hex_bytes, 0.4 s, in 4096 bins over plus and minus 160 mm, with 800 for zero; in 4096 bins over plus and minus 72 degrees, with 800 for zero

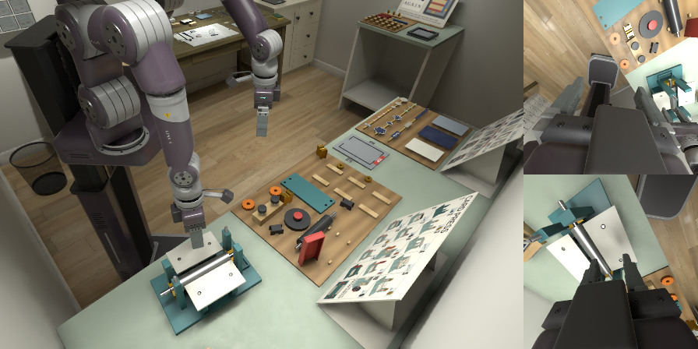R -137 686 483, 3 100 -7, -31 7 95, 43. L 25 532 784, 0 100 0, 0 0 -100, 94. Base. Camera 1679, 3 69 72, 100 -5 0

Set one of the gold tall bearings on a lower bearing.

7387A75AF796816A568A5804802801800800800000800800800
